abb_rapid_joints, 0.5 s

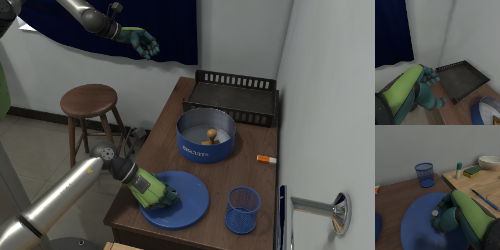R joints 26 18 -53 101 -16 -80 120, 575 -57 851, 50 39 -78, 62 -79 1, 7, tips 17 30 123, 16 62 124, 6 44 70, -10 41 62, -21 40 56. L joints 43 98 -61 136 21 -61 149, 464 418 1047, 65 -27 -70, -39 -92 -1, 46, tips 15 -16 124, 21 -77 125, 4 -78 125, -13 -78 122, -28 -80 109. Camera 632 -610 1548, -3 78 -63, 100 4 1
T_ROB_R: MoveAbsJ [25.8,18.2,-52.8,101.0,-15.8,-79.8,119.5], vmax, fine, tool0;
T_ROB_R: g_MoveTo 7.5;
T_ROB_R: Set_thumb [16.9,30.3,123.3];
T_ROB_R: Set_index [15.8,61.8,124.4];
T_ROB_R: Set_middle [6.1,43.8,69.6];
T_ROB_R: Set_ring [-9.7,40.5,61.8];
T_ROB_R: Set_little [-20.9,39.9,55.6];
T_ROB_L: MoveAbsJ [43.1,97.7,-61.2,136.4,21.1,-60.7,149.4], vmax, fine, tool0;
T_ROB_L: g_MoveTo 46.3;
T_ROB_L: Set_thumb [14.9,-16.1,124.4];
T_ROB_L: Set_index [20.7,-77.3,125.1];
T_ROB_L: Set_middle [4.0,-77.6,125.1];
T_ROB_L: Set_ring [-12.8,-77.9,121.6];
T_ROB_L: Set_little [-27.9,-79.6,109.2];

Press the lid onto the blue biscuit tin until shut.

T_ROB_R: MoveAbsJ [26.4,18.2,-52.5,102.2,-14.7,-80.5,118.1], vmax, fine, tool0;
T_ROB_R: g_MoveTo 0.0;
T_ROB_R: Set_thumb [15.8,32.2,123.4];
T_ROB_R: Set_index [15.9,59.5,124.6];
T_ROB_R: Set_middle [6.2,44.9,65.8];
T_ROB_R: Set_ring [-9.6,41.5,58.5];
T_ROB_R: Set_little [-20.8,40.2,52.5];
T_ROB_L: g_MoveTo 46.4;
T_ROB_L: Set_thumb [15.0,-16.0,124.4];
T_ROB_L: Set_middle [3.6,-78.2,125.0];
T_ROB_L: Set_ring [-12.7,-77.6,121.6];
T_ROB_L: Set_little [-27.9,-79.6,109.1];
